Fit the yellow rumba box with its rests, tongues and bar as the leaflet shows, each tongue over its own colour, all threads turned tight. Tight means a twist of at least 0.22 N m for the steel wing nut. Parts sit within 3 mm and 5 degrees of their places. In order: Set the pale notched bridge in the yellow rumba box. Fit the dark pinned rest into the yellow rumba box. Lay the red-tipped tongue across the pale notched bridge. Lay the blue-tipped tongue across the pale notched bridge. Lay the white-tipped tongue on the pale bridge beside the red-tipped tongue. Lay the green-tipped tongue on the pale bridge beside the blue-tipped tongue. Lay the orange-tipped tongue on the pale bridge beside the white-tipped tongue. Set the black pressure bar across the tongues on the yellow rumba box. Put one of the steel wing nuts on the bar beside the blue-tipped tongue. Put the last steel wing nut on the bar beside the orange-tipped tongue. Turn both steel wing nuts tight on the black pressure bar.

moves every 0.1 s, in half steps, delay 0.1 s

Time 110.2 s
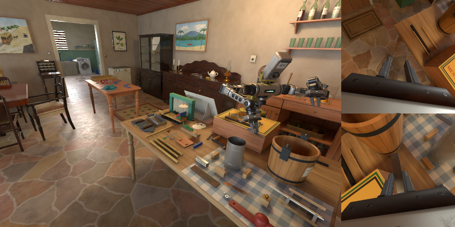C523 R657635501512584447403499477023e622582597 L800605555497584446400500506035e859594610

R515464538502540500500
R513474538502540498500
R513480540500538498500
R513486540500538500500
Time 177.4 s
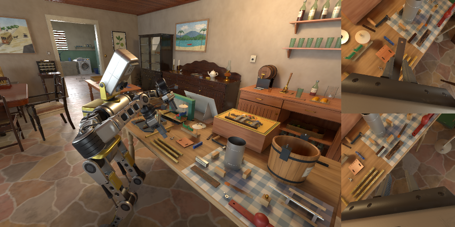C523 R496605427554584503505500400037e432578365 L511604515550584480463499407023e477595588

B500500523
L502502502 B502500533
R502500502 L500500502 B504500543
B505500551
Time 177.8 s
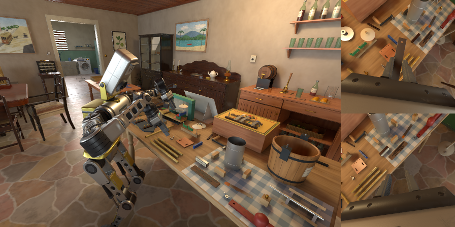C523 R501605435554584507513500401037e444578369 L508604523552584484470500404023e467595595

B505500559
B505500566
L498500502 B505500571
R500500502 B505501575
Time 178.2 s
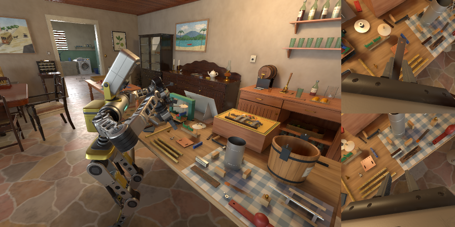C523 R511604455552584517531500405037e468578380 L502604543554584493489500401023e447595607

B505501578
B505500580
B506500579
B506500577
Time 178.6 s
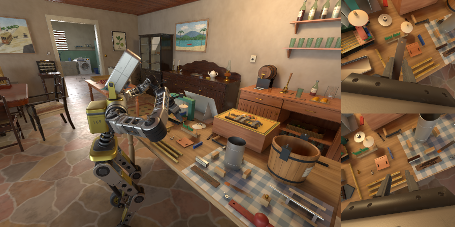C523 R518605483546584529553500415037e495578400 L488604567554584506512499401023e420595615

B505501575
B505501571
B504500565
B504500558
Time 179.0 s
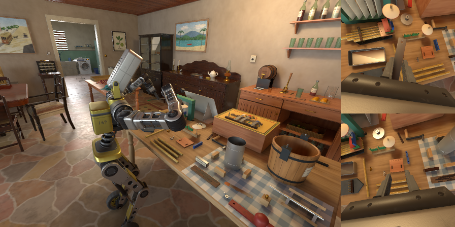C523 R518604510539584538570500429037e514578423 L471604585551584518534499406023e394595617

B504500550
B503500541
R500500498 L502500500 B502500532
B501500522
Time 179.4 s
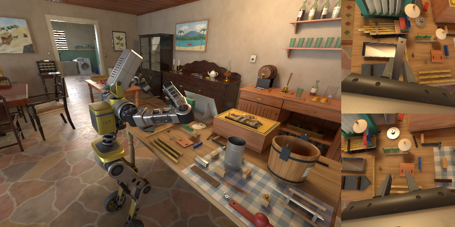C523 R515605527533584543580500440037e522578439 L458604594548584525547499412023e379595615

B501500512
R502500498 L502500500
hold
hold
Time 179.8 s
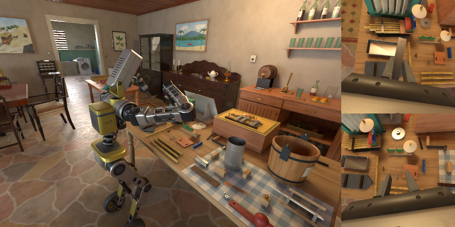C523 R515604530532584545582500442037e523578441 L455604596547584527550500413023e377595615

hold
L500498500
hold
hold
hold
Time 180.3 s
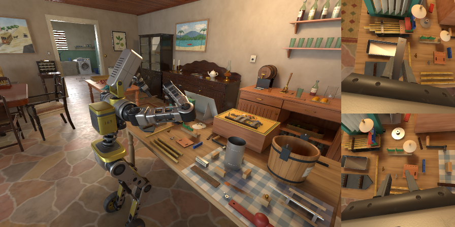C523 R515604530532584545582500442037e523578441 L455604596547584527550500413023e377595615

R508504488500504500500
R520512474500510500500
R536522453500520500500
R549530434500528500500
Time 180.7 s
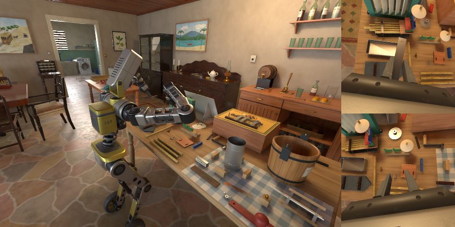C523 R519607524535584542577500436037e522580435 L455604596547584527550500413023e377595615

R557534423500532500500
R562536418500534500500
R562538416500536500500
R562538416500536500500
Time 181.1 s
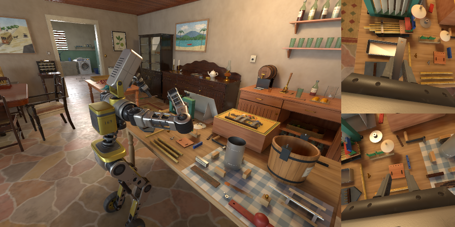C523 R532615507544584532558500419037e516587419 L455604596547584527550500413023e377595615

R562538416498534500500
R562538416498534500500
R562536416500536500500
R562536414500536498500
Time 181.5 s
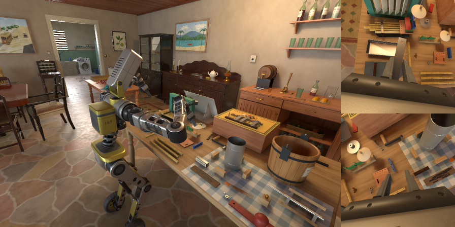C523 R545623488551584519535500406037e507591407 L455604596547584527550500413023e377595615

R560538414500534498500
R560538416500534500500
R560538416500536500500
R560536416500536500500e481510483 Le500500498
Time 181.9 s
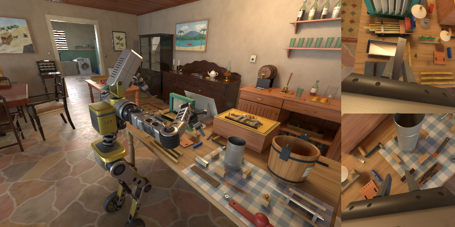C523 R559632469554584505509500400037e500593401 L455604596547584527550500413023e377595615

R560536414500534500500
R558536414500534500500
R558536414498534498500
R558538416498534500500
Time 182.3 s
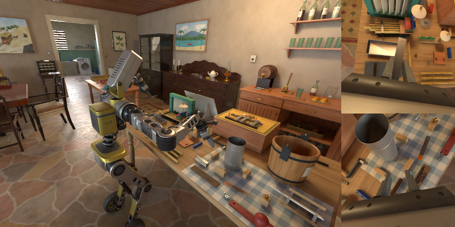C523 R571640450554584491483500401037e498594399 L455604596547584527550500413023e377595615

R558538416500534500500
R558536416500536500500
R556536417500536498500
R556538417500534498500
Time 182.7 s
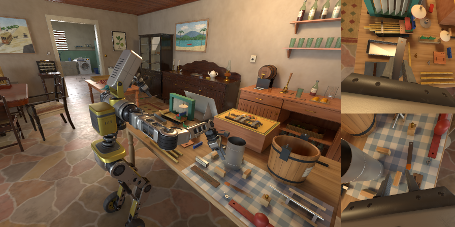C523 R584648432549584477458500409037e500594401 L455604596547584527550500413023e377595615

R555536421500532500500
R550530428500530500500
R535522447500522500500
R523514467500514498500
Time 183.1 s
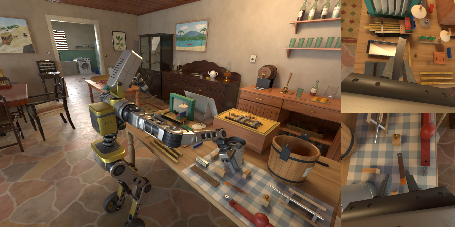C523 R594655416543584467439500421037e506595406 L455604596547584527550500413023e377595615

R512508486e510496510
R504502499500502500500
hold
hold
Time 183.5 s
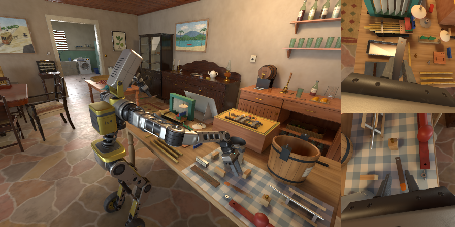C523 R596656415542584466437500422037e507594407 L455604596547584527550500413023e376594615

hold
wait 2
R504510497
R507524493
R514546487
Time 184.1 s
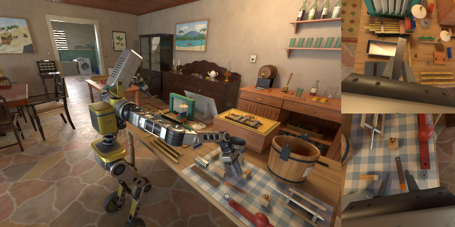C523 R596658414542584466437500422037e508595408 L455604596547584527550500413023e376594615

R520564484
R520572486
R514570489500502498500
R507560493
